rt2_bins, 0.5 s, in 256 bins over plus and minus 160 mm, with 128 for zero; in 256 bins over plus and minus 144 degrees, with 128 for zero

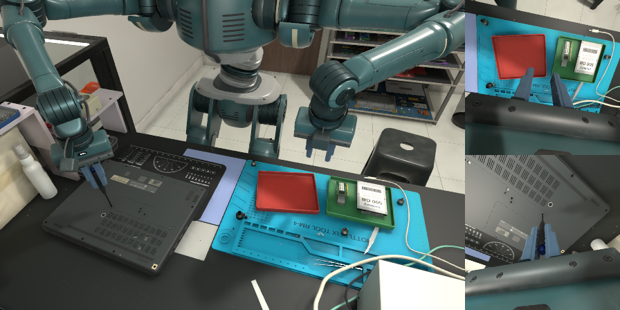R 496 -149 126, -2 0 -100, 73 -69 -1, 10. L 298 325 178, -27 1 -96, 2 100 0, 31. Base. Camera 824 327 625, -69 -28 -67, -35 94 -3

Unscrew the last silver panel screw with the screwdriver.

0 128 128 128 129 128 184 255 128 128 128 128 128 128 184 128 128 128
